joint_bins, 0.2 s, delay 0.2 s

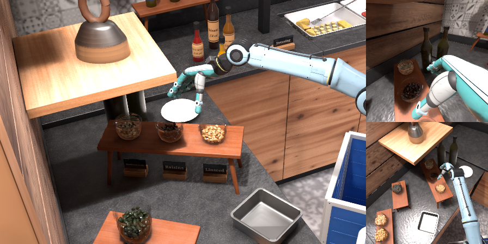R joints 88 14 0 70 10 48 35, 350 -758 307, 51 -23 -83, -41 -91 0, 114, tips 18 -13 147, 25 124 148, 5 125 149, -15 125 145, -33 123 122. Camera 1592 -116 1275, -71 -37 -60, -42 91 -7

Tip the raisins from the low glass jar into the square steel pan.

126 129 129 129 127 125 129 255 128 128 128 128 128 128 128 128 128 128 128 128 128 128 128
